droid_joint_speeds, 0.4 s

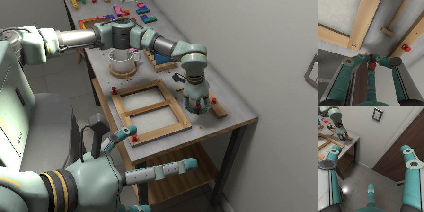R joints 69 69 -14 144 -125 103 -67, 405 -254 396, 79 39 -48, 36 -92 -16, 142, tips 0 -82 147, 71 41 147, -71 41 147. L joints 81 25 -80 74 -138 104 85, 630 156 74, 16 -2 -99, 35 94 3, 7, tips 0 12 146, 8 -6 145, -12 -6 146. Torso joints 347. Base. Camera 377 -488 790, 11 69 -72, 99 -16 1

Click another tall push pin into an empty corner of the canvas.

[0.00, 0.00, 0.00, 0.00, 0.00, 0.00, 0.00, 0.00, 0.000, 0.000, 0.000, 0.000, 0.000, 0.000, 0.000, 0.000, 0.000, -0.06, 0.07, -0.01, 0.30, -0.05, 0.04, 0.20, 1.00, 0.000, 0.000, 0.000, 0.004, 0.001, 0.004, 0.000, 0.000, 0.000, 0.000, 0.000, 0.000, 0.000]
